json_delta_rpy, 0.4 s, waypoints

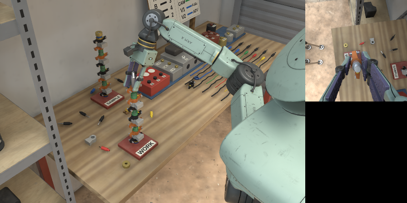R 771 -36 1032, 2 38 -92, 100 2 3, 27. Base. Camera -7 503 1674, 62 -50 -61, -63 -78 0

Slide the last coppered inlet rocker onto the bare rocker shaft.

{"arm": {"position": {"x": 0.1, "y": -0.1, "z": -1.5}, "rotation": {"roll": -0.5, "pitch": 0.0, "yaw": 0.1}, "grip": 0.37}, "base": {"forward": -0.1, "left": 0.4, "turn_left": 0.0}}
